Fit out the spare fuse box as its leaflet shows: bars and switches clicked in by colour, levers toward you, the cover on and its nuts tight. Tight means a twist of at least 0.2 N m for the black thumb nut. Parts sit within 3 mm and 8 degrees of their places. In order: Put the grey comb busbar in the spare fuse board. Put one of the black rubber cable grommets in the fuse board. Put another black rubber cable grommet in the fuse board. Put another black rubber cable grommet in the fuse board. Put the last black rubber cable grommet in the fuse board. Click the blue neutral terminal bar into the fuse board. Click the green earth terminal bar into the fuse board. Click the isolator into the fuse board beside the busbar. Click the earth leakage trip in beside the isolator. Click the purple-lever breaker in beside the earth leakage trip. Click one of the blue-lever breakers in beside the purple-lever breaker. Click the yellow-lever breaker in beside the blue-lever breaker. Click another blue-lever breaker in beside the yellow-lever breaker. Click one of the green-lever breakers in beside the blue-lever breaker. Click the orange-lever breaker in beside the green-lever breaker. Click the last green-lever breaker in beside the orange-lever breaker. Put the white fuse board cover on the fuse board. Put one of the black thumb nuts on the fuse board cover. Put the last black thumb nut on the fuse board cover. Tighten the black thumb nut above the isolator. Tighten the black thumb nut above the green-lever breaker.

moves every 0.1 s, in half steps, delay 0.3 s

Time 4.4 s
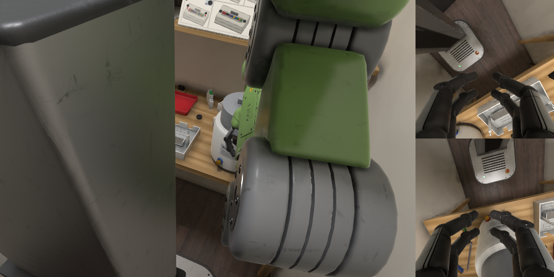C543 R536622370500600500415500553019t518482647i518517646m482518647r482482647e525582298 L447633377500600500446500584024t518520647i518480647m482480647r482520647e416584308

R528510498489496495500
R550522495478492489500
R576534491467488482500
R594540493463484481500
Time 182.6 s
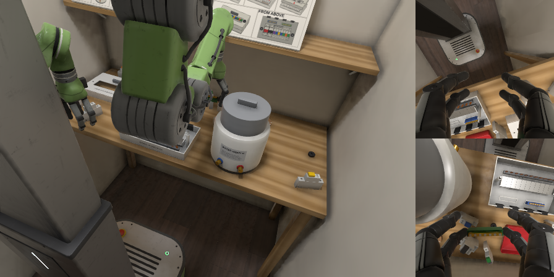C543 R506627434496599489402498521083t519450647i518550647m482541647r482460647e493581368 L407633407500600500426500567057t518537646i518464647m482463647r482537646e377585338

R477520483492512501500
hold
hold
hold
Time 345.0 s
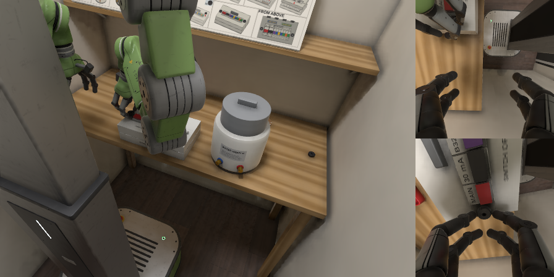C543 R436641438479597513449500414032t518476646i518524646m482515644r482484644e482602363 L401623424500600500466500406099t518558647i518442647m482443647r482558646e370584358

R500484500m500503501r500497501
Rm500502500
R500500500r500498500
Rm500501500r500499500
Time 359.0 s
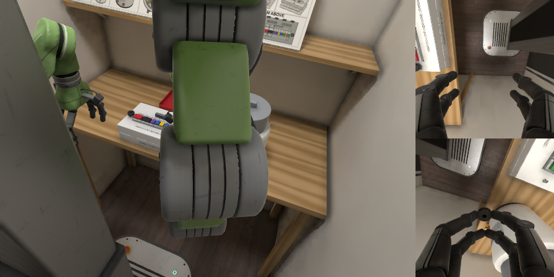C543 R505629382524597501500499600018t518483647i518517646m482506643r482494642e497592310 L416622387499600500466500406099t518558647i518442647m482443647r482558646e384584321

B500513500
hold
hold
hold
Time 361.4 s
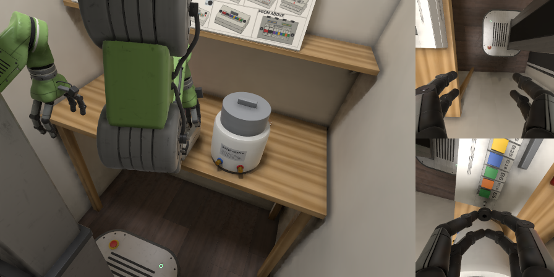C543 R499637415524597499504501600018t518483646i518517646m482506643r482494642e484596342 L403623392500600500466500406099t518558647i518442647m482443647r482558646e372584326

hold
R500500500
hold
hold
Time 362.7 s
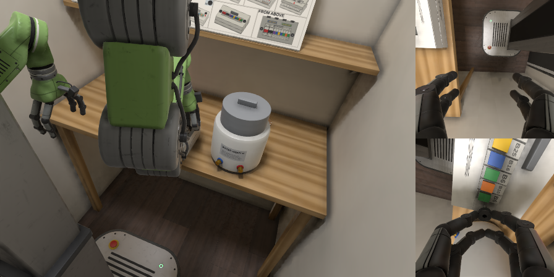C543 R499641415524597499504500600018t518483646i518517646m482506643r482494642e484598341 L403623392500600500466500406099t518558647i518442647m482443647r482558646e372584326

R500508498500502500500
R500508500
R500506500
R500504498500504500500
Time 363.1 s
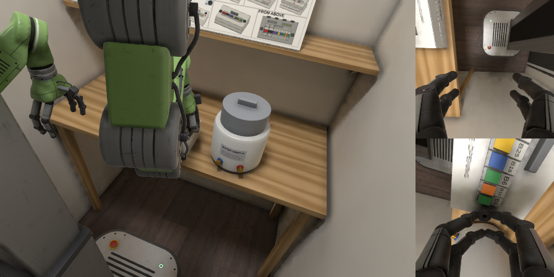C543 R499642415524597499504500600018t518483646i518517646m482506643r482494642e484599341 L403623392500600500466500406099t518558647i518442647m482443647r482558646e372584326

R499502496502526500500
R497502494500552500500
R497502492500566500500
R497502492500564500500
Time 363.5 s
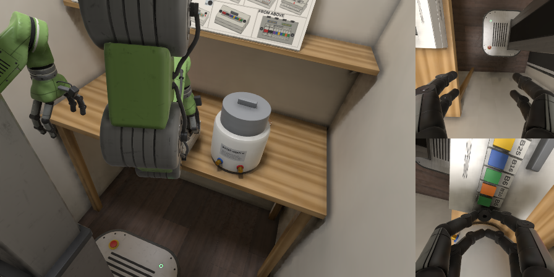C543 R499644415524597498507500600018t518483646i518517646m482506643r482494642e484599341 L403623392500600500466500406099t518558647i518442647m482443647r482558646e372584326

R497502496500542500500
hold
hold
R500500500t501509496i499488496m500497498r500503498
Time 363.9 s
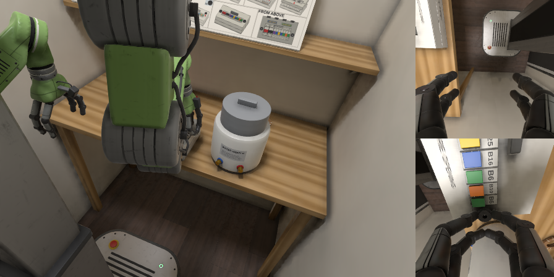C543 R498644413521597489548499588018t518483646i518517646m482506643r482494642e484598345 L403623392500600500466500406099t518558647i518442647m482443647r482558646e372584326

Rt500503499i500496499m500499500r500501500
R500498500t500499500i500501500m500501500r500499500
Rt500499500m500501500r500499500
R500492498t500498500i500502500m500502500r500498500
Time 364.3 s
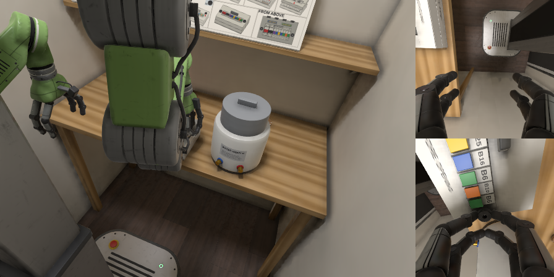C543 R498644413521597488550500586018t518483646i518517646m482506642r482494642e484598346 L403623392500600500466500406099t518558647i518442647m482443647r482558646e372584326

R500486498t500498500i500502500m500503500r500497500
R500476500t500495500i500506500m500509501r500491501
R500472500i500506500m500513503r500487503
R500470500i500504500m500513503r500488503
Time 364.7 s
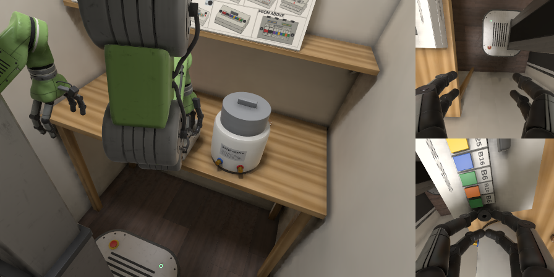C543 R498643413521597488550500586023t518480646i518520646m482508643r482492643e484598345 L403623392500600500466500406099t518558647i518442647m482443647r482558646e372584326

R500476498t500498500r500491502e500476500 Le500502500
R500484498m500505501r500495501
Rm500503501r500497501
Rr500498501
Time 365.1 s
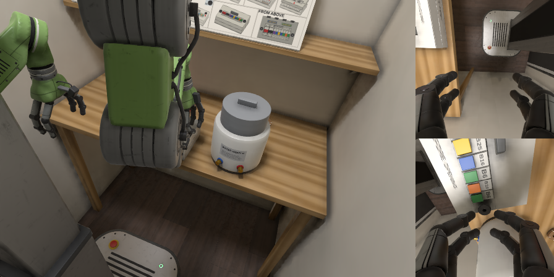C543 R498637413521597488550499586033t518476647i518525646m482521645r482480645e484594346 L403623392500600500466500406099t518558647i518442647m482443647r482558646e372584326

hold
R500500502500498502500t501503500i500498500m500498500r500502500 L502500502t500496500i500503500m500503500r500496500
R503496508499482508500t501508500i500492500m500492500r500508500 L512504516500494500500t500490500i500508500m500509500r500491500
R504494518498462514500t500503499i500496499m500495499r500505499 L527510537500488500500t500487500i500512500m500512500r500487500
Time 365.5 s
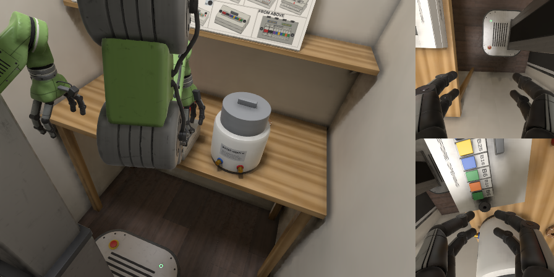C543 R498636413521597488550500586034t518475647i518525646m482524647r482476647e484593346 L403623392500600500466500406099t518558647i518442647m482443647r482558646e372584326

R508492527499440520500t500514495i500479493m500479493r500521493 L543516563500480500500t500491500i500512500m500512500r500487500
R511492533501426524500t500503500i500497500m500497500r500503500 L556520581500474498500t500495500i500512500m500512500r500487500
R520502529504418526500i500498501m500498501r500502501 L563522590500470498500t500497500i500512500m500512500r500487500
R524516525505420522500t500499502i500503503 L565522592502468500500t500496500i500512500m500512500r500488500
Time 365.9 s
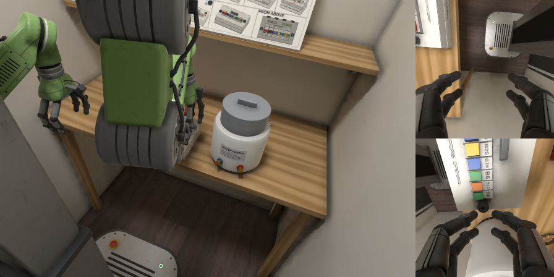C543 R499635417515599492527504596019t518482645i518517645m482516645r482484645e485592348 L408625399499600500474500404076t518546647i518453647m482453646r482546646e375588335

R520532515506440515500t500509497i500486495m500486495r500514495 L565524588502466500500t500494500i500512500m500512500r500488500
R513540506505464509500t500501501i500500501m500501501r500500501e505502493 L560528580502468498500t500491500i500512500m500512500r500488500
R508538501505484503500t500506498i500491497m500491497r500509497 L550534566502474498500t500488500i500512500m500512500r500488500
R502530498t500496502i500507503m500507503r500493503 L537540549502482500500t500488500i500512500m500512500r500489500
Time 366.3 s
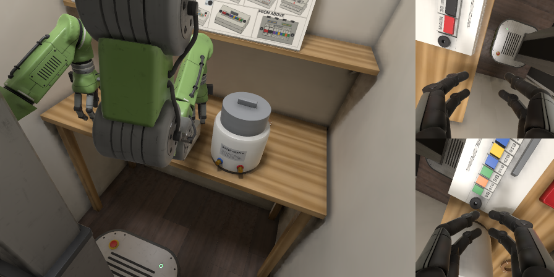C543 R503638422502600498474502597009t519487645i518512645m482512645r482488645e487593350 L421630418499600499496499400058t518541647i518467647m482467647r482532646e385595356

R499520496 L524544529502488500500t500488500i500512500m500512500r500489500
R498510498500500500500 L512544516t500488500i500505500m500505500r500495500
R500502498 L505536505502498498500t500488500i500505500m500505500r500496500
L502528500t500496499i500508498m500507498r500493498
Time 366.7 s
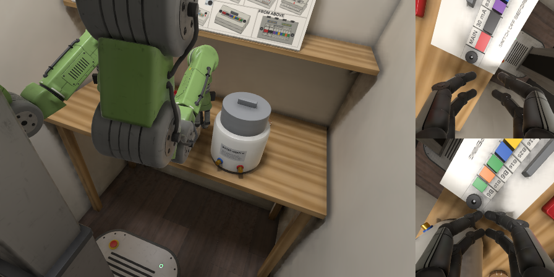C543 R504645423500600500467500595007t519487646i518511646m482511646r482489646e487594348 L430638429499600499511499401030t518527647i518480647m482481647r482519646e392601368

L500518498t500486494i500524490m500524490r500477490
L500508498502500500500t500498500i500502500m500501500r500499500
Lt500489497i500511495m500511495r500489496
Lt500503503i500489504m500492503r500508503
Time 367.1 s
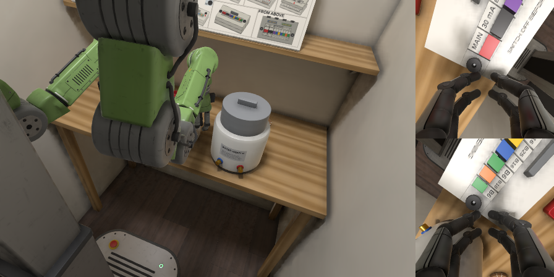C543 R504645423500600500467500594011t519486646i518514646m482514647r482486647e487594348 L430645430500600499512499401008t518516645i518491645m482491644r482509644e392604368

L498500498i500491503
hold
Li500494502
Li500496501
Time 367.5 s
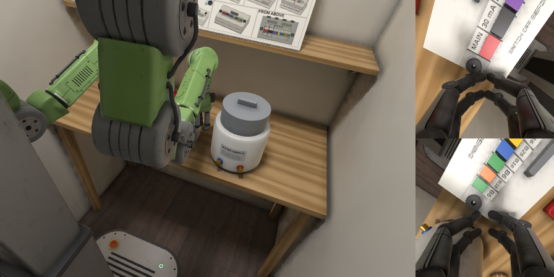C543 R504645423500600500467500595012t519486646i518514646m482514647r482486647e487594348 L430645430500600500512500401005t518512646i518491645m482490645r482510645e392604367

hold
Li500499500
hold
R498498498
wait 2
Li500500501
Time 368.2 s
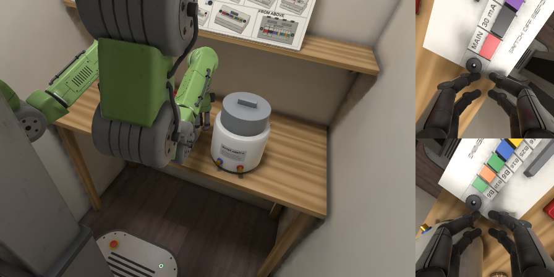C543 R504645423500600500467500595012t519486646i518514646m482514647r482486647e487594348 L430645430500600500512500401012t518514647i518485646m482486646r482514646e391604367

hold
R495498491500496500500 L506498503500496500500
R483498480500490500500 L516498512500490500500i500501500
R484500472500508500500 L515498522500508500500
R496502468500548500500 L510496529500548498500i500499500
R499504462498580502500 L508496531500580498500
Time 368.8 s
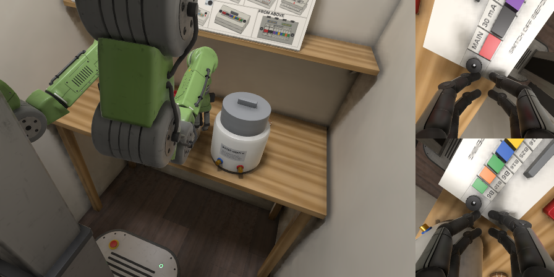C543 R503645422500600500465500594012t518486646i518514646m482514647r482486647e487594346 L431645431499600500514500401011t518514647i518487647m482486646r482514646e392604368

R497502462500592502500 L508498529500592498500
R491500465500594502500t502502500 L510498527502594498500
R485498468500594502500 L516498524502594500500i500504498
R480500473500594500500 L521498521500594500500
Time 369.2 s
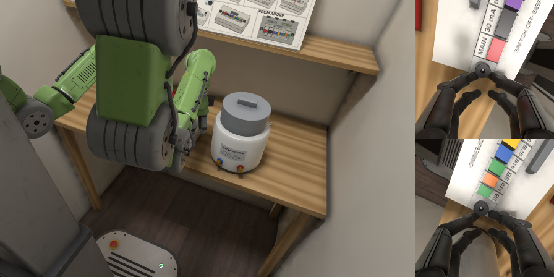C543 R503645416500600500501500600013t517484647i518514646m482514647r482486647e485596341 L432645437500600499479499402015t518514647i518483648m482486646r482514646e395603374

R475502477498592500500t501501499i500496499 L529498516500594500500i500503499
R478502475498570500500t500500499i500493498 L527496518500572498500t501496498
R489502467500530502500t499500500i500491498 L516496526502532500500
R511502474500480502500i500487497 L493498521502480500500t501491497i500499500
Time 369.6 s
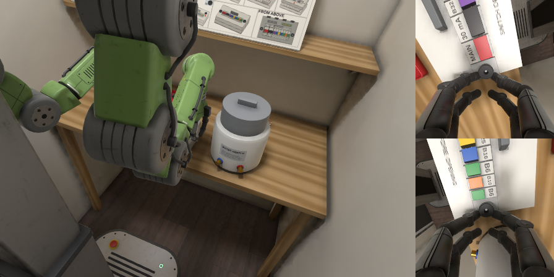C543 R500645410501600501563499578018t519486647i518520648m482514647r482486647e484599336 L435645442500600499423499436016t518518648i518486646m482486646r482514646e398601378

R534502499498430500500i500486496 L464498501502432500500t500491497
R545500530498398500500i500489496 L448498473502400498500t500494498
R538498555500386500500i500499500 L450500448500386500500t499500500
R515498567500384500500i500504501e517480562 L473500435500384500500t500503501
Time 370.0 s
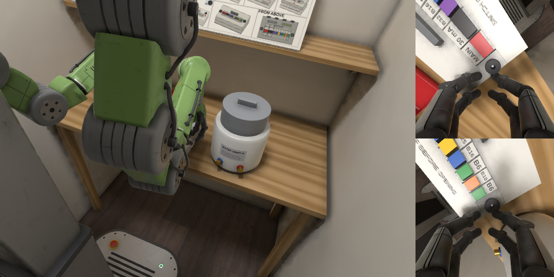C543 R500645406500600501570500571012t518486647i518515647m482514647r482486647e484599333 L436645446500600500417499444011t519514646i518487646m482486646r482514646e399601380

R489498566502384498500i500505502e510476557 L500500431500386500500
R474498544502406498500 L517500451500406500500t500502501
R471498508502444500500 L524500484500444500500
R483498482502496500500i500501500 L520498511498496500500
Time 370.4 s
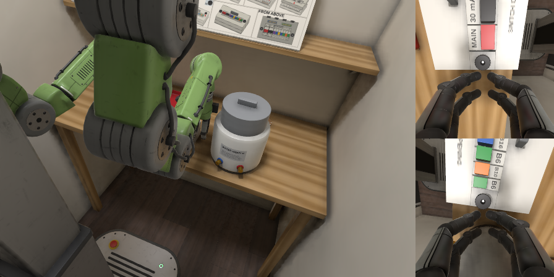C543 R506645417499600499497501600009t518486647i518512646m482514647r482486647e487595345 L429645435500600500482500402011t518513646i518486646m482486646r482514646e392604369

R494500469500548502500t501500500 L512498527498548500500
R499500462500582502500t502501499 L506498529498582498500i500503500
R499500464500594502500 L506500529500594498500
R493500465500596502500t502503498 L510498527500594500500i500506499
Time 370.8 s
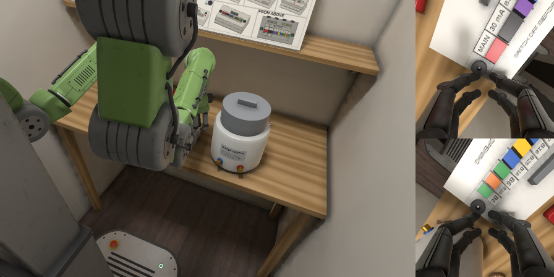C543 R502645419501600500470500595014t517484648i518514647m482514647r482486647e486595344 L432645433500600500510500400016t518514646i518482647m482486646r482514646e394604371

R487500467500594500500t502503499 L516498526500594500500
R480500471500594500500 L521498523500594500500i500505499
R474500475500594502500i500496499 L527498518500596498500t500497499
R478500473498574502500 L525498519502574498500t500495499
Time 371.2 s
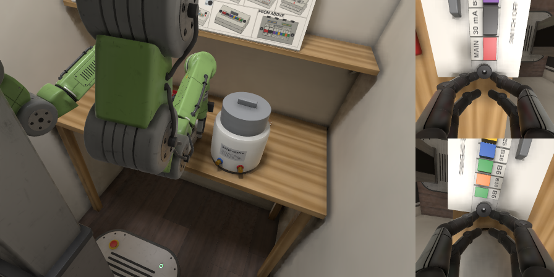C543 R502645413500600501533499594015t518485646i518517647m482514647r482486647e485597338 L433645439500600500449500414016t518516647i518484647m482486646r482514646e397603376

R489502467498534500500t499500500i500491498 L516500526502534500500t500493498
R509502475498482500500i500488497 L495498521502482500500t501491498i500499500
R534502497498432500500t499499500i500486496 L464498501500432500500t501491497i500498500
R544500528500400500500i500488497 L448498475500400500500t501494498
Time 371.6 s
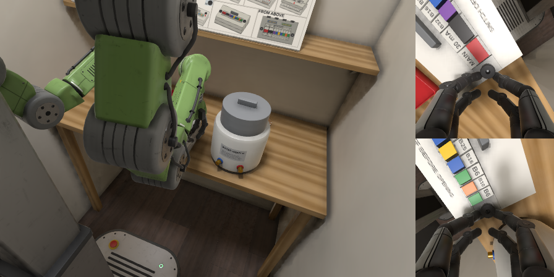C543 R498645408501600501577499563020t520487646i518523649m482514647r482486647e484599333 L437645444500600500411500454016t518520648i518488646m482486646r482514646e399601380

R538498553500388500500i500498500 L451500450500386500500t500501500i500498500
R515498565500384500500i500503501 L473500437502384500500t500503501
R489498566500384500500i500505501 L498500432500384500500t499504501
R474498542502408500500 L517500451500408500500
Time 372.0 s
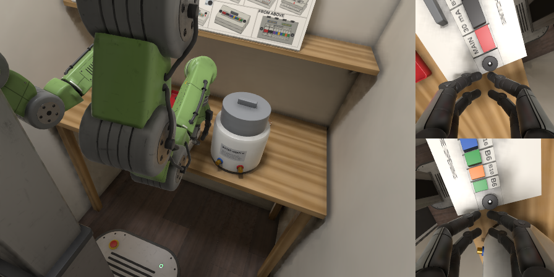C543 R505645410500600500537500593007t519486646i518509645m482514647r482486647e485597339 L431645442500600500444500417007t519510645i518487646m482486646r482514646e395603375

R473496508502446500500e496490501 L526500482498446500500
R481498480502496500500e493498479 L520500511500496500500
R494500469500548502500e494506473 L510498527500548498500
R499502464500582502500t502502500e496510470 L506498531498582498500e508498517
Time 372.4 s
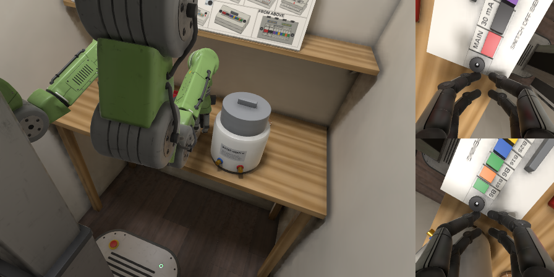C543 R503645421500600500467500594011t518486646i518513646m482514647r482486647e487595346 L431645431500600501513501401012t518514646i518485646m482486646r482514646e392604368

R499502464500594502500 L506500529498594500500i500505499e514494530
R493500465500594500500t502504499 L510500529500596500500i500506499e516492528
R487500467500594500500 L516498526500594500500i500506499
R480500471500594500500 L521498521500594500500
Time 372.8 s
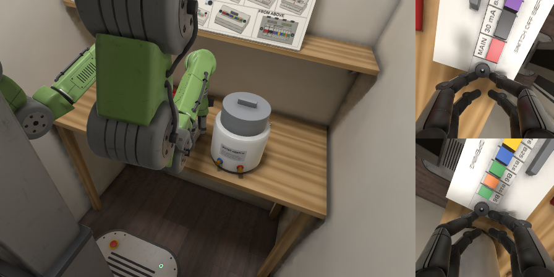C543 R502645416500600500500500600014t518484647i518514646m482514647r482486647e486596341 L432645437500600500479500402016t518514646i518482647m482486646r482514646e395603373

R474500473500596502500t500502500 L529498518500594500500t501497500i500504499
R476500473498572502500i500494499 L525498519500572498500t501495499
R487502467i500491498 L516498526t501493497i500505498m500504498r500496499
R511504474498482500500t499499500i500487497 L493498521502482500500t500488495i500510496m500510496r500491496
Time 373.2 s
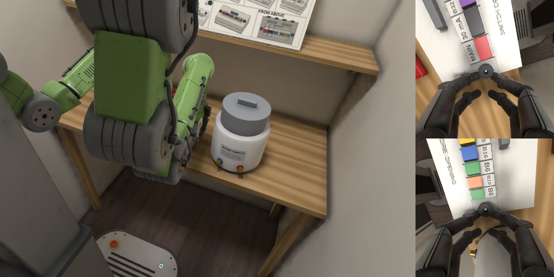C543 R500645410501600501561499579018t519486646i518520648m482514647r482486647e484598335 L435645442499600500424499436016t518518647i518487647m482486646r482514646e398601378

R536502497500434500500i500485496 L464498503502432500500t500494498i500497500m500499500r500501500
R546500526500400500500i500487496 L448498475502400500500t500498500i500494502m500496502
R538498551500386500500i500497499 L451498450500388500500t500502502r500506503
R515498565500384500500i500503501 L473500435500384500500t500502501
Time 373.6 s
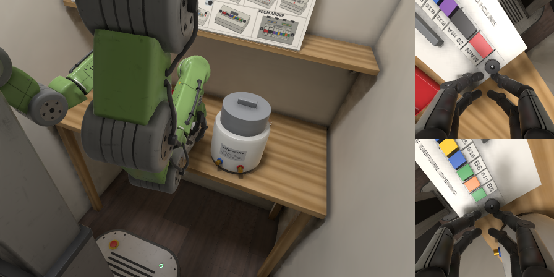C543 R500645406500600500569500572013t519487647i518516647m482514647r482486647e484598333 L436645446500600500417499444003t518512645i518493644m482491644r482509644e399601380

R489498566500386500500i500505502 L500500431500384500500
R474498544502408500500 L519500451500406500500
R471498510502444500500 L524500484500446500500
R481498480502496500500i500501500 L520500513500496500500
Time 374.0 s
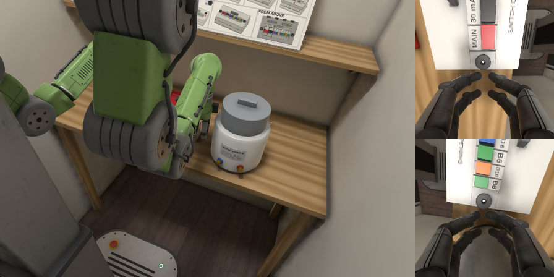C543 R506645417500600500497500600008t518486647i518511646m482514647r482486647e487595345 L429645435500600500482500402011t518514646i518486647m482486647r482515647e393604369

R496500468500548500500t501500500i500501500 L510498527498548498500
R501500464500582502500 L506498529498582498500
R499500464500594502500 L506500529500594500500i500505499
R493500465500594500500t502503499 L510500527500594500500i500505498
